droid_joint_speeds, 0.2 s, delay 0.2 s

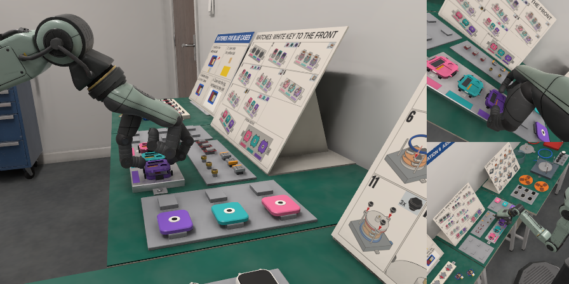R joints -9 -3 113 8 -73 -12, 530 122 827, 0 1 -100, 93 37 0, 23, tips 22 27 130, 23 84 130, 8 54 75, -14 52 67. Torso joints 672. Camera 709 -461 1050, -12 95 -28, 99 12 -3

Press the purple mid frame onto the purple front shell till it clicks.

[-0.01, -0.01, -0.05, 0.00, 0.06, 0.00, 0.93, 0.000, 0.000, 0.000, 0.000, 0.000, 0.000, 0.000, 0.000, 0.000, 0.000, 0.000, 0.000, 0.000]
